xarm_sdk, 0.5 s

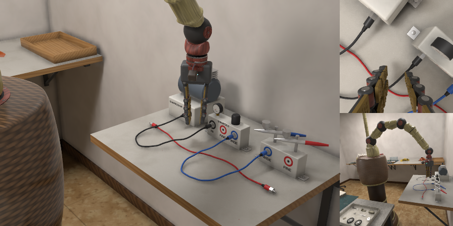R 652 -279 87, -1 0 -100, 23 -97 0, 30. Base. Camera -552 -686 686, 84 34 -42, 38 -92 0
arm.set_servo_cartesian([651.9, -279.4, 86.8, 179.9, 0.5, 13.5])
arm.set_gripper_position(192)
base.move(0.0, 0.0, 0.0)

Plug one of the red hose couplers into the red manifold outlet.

arm.set_servo_cartesian([672.2, -194.6, 75.9, 180.3, 0.4, 44.9])
base.move(0.2, -0.1, 0.0)
